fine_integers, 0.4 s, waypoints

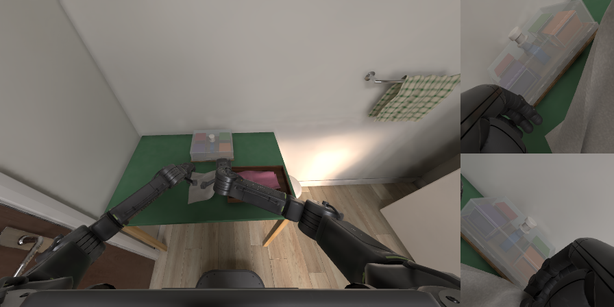R 540 42 134, 31 0 -95, 95 11 31, 0, tips 15 33 102, 18 44 104, 6 39 106, -10 38 102, -24 40 92. L 545 191 78, 8 2 -100, -99 13 -8, 55, tips 12 -5 104, 18 -73 106, 3 -73 105, -11 -73 102, -23 -75 92. Base. Head 0 49. Camera 132 1 719, 66 0 -75, 0 -100 0
53997,4199,13421,19268,21582,3030,0,1508,3282,10242,1823,4392,10351,584,3893,10590,-1027,3826,10247,-2353,3955,9219,54465,19082,7751,-20194,23034,-591,5497,1241,-533,10405,1784,-7309,10578,317,-7271,10536,-1052,-7275,10212,-2345,-7483,9177,0,0,0,-13,8506

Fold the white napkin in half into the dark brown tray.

53990,4210,13426,19266,21583,3028,0,1493,4641,9694,1710,3766,10084,434,3173,10189,-1026,3820,10247,-2344,3952,9218,54431,18814,7370,-20217,23167,-458,5535,1248,-543,10408,1780,-7315,10575,321,-7290,10538,-1054,-7207,10241,-2303,-7470,9155,-2,0,-2,-16,8506
